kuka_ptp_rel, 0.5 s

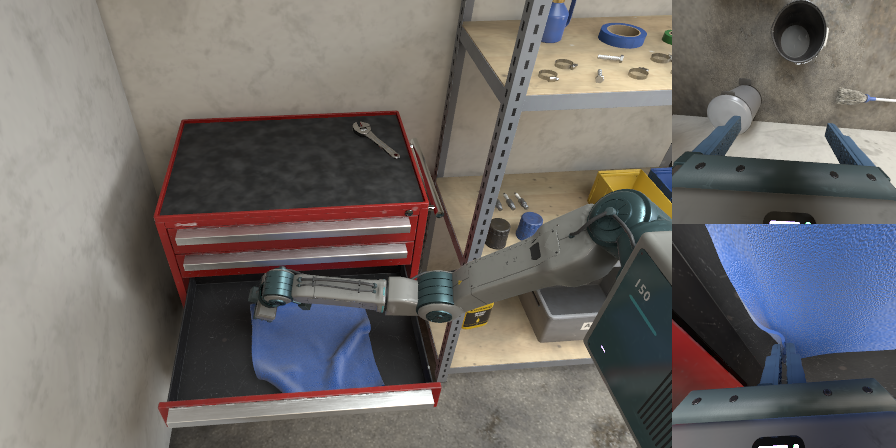R joints 39 16 52 -11 -68 2, 756 -511 719, 32 -43 -84, 21 90 -38, 6. L joints 48 0 68 0 -116 0, 724 240 871, 0 0 -100, 0 100 0, 110. Torso joints 703. Camera 615 338 1779, -6 -74 -68, -100 8 0

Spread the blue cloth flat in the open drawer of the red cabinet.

R: PTP_REL {A1 0.60, A2 -0.78, A3 -8.70, A4 -15.18, A5 16.47, A6 0.14}
R: GRIP(7.4)
